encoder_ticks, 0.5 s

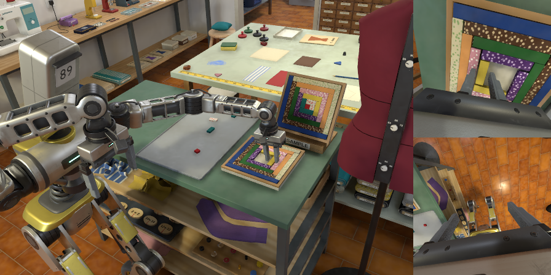R joints 150 17 -119 79 -35 98 -130, 394 -86 369, 0 0 -100, 0 -100 0, 110. L joints 75 64 -71 56 83 -84 -100, 498 552 36, 12 0 -99, -99 -1 -12, 29. Torso joints 321. Base. Camera 1002 -487 927, -51 65 -56, 82 57 -8
3754,2245,691,2941,1653,3167,567,110,2897,2780,1245,2680,2988,1093,915,29,321,0,0,2048

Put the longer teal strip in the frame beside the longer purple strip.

3754,2245,690,2941,1653,3167,567,110,2906,2753,1246,2639,2980,1091,900,29,321,0,0,2048
